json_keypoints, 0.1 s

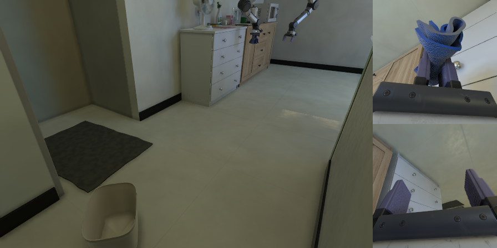R 99 -238 649, -1 29 -96, -100 -1 1, 94. L 220 221 680, -1 0 -100, 36 93 0, 17. Base. Camera -1560 2279 966, 75 -47 -47, -54 -84 -1
{"right": {"points": [99.8, -272.5, 763.9, 155.9, -237.6, 648.6, 41.9, -238.3, 649.3]}, "left": {"points": [220.9, 221.0, 800.0, 226.3, 238.4, 680.0, 213.1, 204.0, 680.1]}, "base": [0.0, 0.0, 0.000]}

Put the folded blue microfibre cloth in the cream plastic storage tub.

{"right": {"points": [99.8, -272.6, 763.6, 156.0, -237.8, 648.4, 42.0, -238.5, 649.0]}, "left": {"points": [189.6, 221.2, 750.8, 196.4, 233.8, 630.8, 181.5, 208.7, 630.9]}, "base": [0.0, 0.1, 0.000]}
